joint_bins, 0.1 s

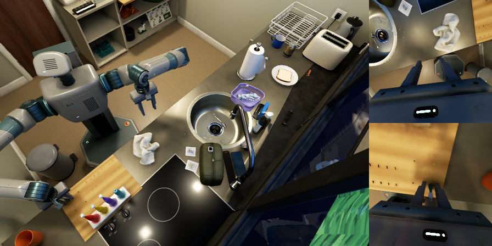R joints 118 46 -112 106 -72 84 -139, 579 -266 923, 0 0 -100, 25 -97 0, 32. L joints 133 59 -88 121 126 -109 73, 407 310 1118, 9 1 -100, 8 -100 0, 60. Torso joints 556. Base. Camera 996 142 2065, -39 27 -88, 51 86 4

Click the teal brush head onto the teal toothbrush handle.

128 129 128 129 128 127 128 0 128 128 128 128 128 128 128 119 128 128 128 128
